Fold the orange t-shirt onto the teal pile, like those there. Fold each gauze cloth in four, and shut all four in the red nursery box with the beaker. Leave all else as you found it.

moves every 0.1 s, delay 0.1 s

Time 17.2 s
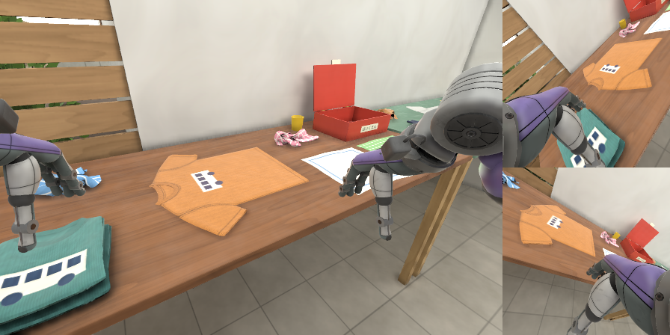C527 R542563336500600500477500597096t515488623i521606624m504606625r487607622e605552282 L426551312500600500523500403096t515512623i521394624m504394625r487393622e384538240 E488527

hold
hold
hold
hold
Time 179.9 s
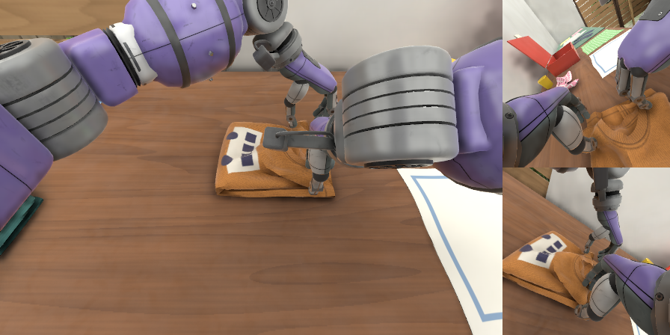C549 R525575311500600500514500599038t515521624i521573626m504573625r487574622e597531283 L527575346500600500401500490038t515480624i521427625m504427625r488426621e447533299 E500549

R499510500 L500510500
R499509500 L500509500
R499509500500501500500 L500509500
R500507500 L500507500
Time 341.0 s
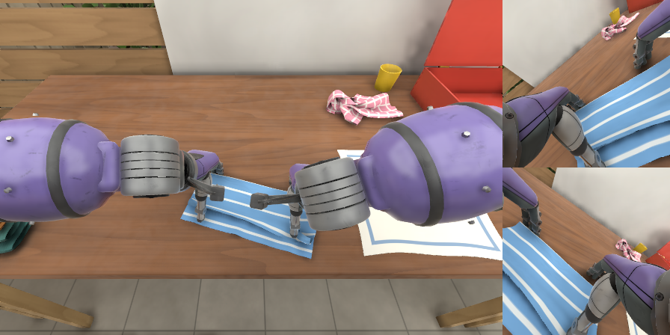C549 R522603315500600501512499599096t515488623i521606624m504606625r488607622e590530289 L477603323500600501481501402096t515513623i521394624m504393625r487393622e400543279 E500549

L499500498
hold
hold
hold
hold
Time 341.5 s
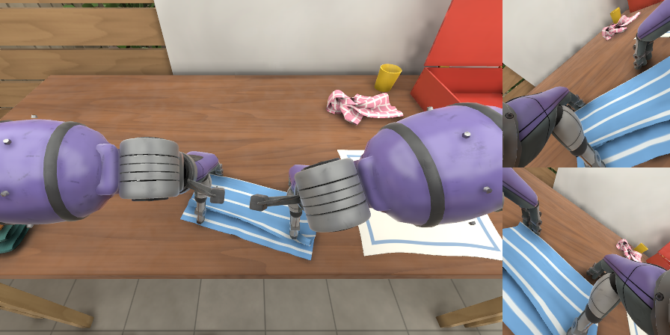C549 R521603314500600500512500599096t515488623i521606624m504606625r488607622e590530290 L477603322500600501482501402096t515513623i521394624m504393625r487393622e400543278 E500549

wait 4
Rt499499499
hold
hold
hold
Rt500500501
hold
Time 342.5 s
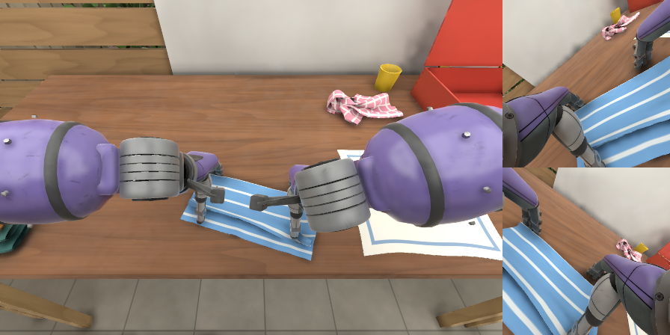C549 R521603314500600500512500599096t514487622i521606624m504606625r488607622e590530290 L477603322500600501482501402096t515513623i521394624m504393625r487393622e400543278 E500549

hold
hold
hold
Rt501500500
hold
hold
hold
Rt500501500
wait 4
Rt500499500
hold
hold
hold
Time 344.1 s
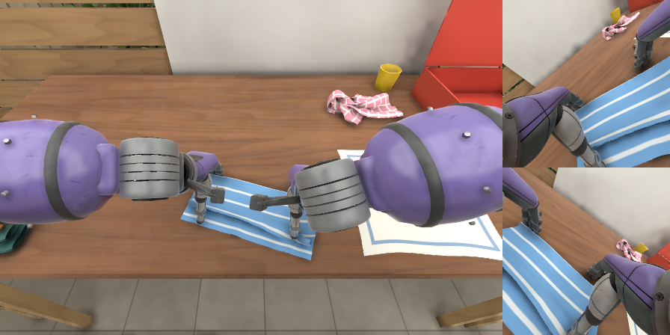C549 R521603314500600500512500599096t515487623i521606624m504606625r488607622e590530290 L477603322500600501482501402096t515513623i521394624m504393625r487393622e400543278 E500549

hold
hold
hold
Rt500501500
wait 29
R500498500t500511502i500493501m500496500r500495500 L500498500t500490502i500509502m500506501r500504500
R500496500t500516502i500487501m500490500r500490500 L500496500t500485502i500515502m500511501r500510500
R500493500t500517501i500486501m500488500r500489500 L500493500t500484501i500515501m500513500r500512500
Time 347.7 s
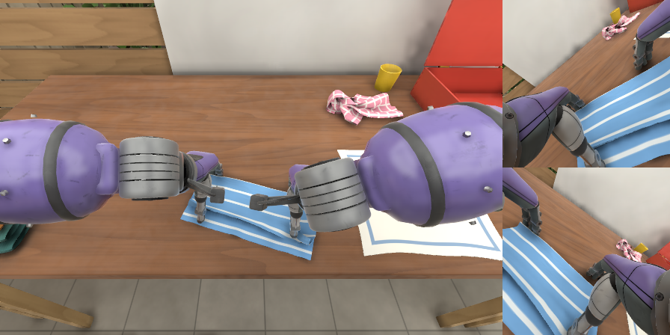C549 R521603314500600500512500599095t515493624i521601625m504604625r488604622e590530290 L477603322500600501482501402095t515508624i521399625m504396625r487396622e400543278 E500549

R501491500t500512500i500488500m500488500r500489500 L500491500t500489500i500511500m500511500r500511500
R501492501t500511500i500488500m500488500r500489500 L500491501499500500500t500491500i500510500m500511500r500512500
R501494501t500513500i500489500m500488500r500489500 L500494502t500488500i500511500m500512500r500512500
R501496502t500515500i500489500m500488500r500489500 L500496503t500488500i500511500m500512500r500512500
